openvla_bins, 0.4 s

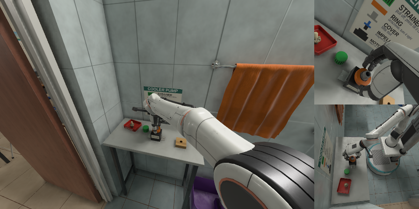R -6 160 740, -1 88 47, 24 -46 86, 58, tips 17 27 176, 35 107 178, 8 105 178, -14 60 81, -31 59 73. Camera 586, 0 -89 -46

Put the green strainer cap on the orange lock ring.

103 87 133 129 134 131 150 130 124 128 127 133 128 129 133 128 128 126 133 127 127 132
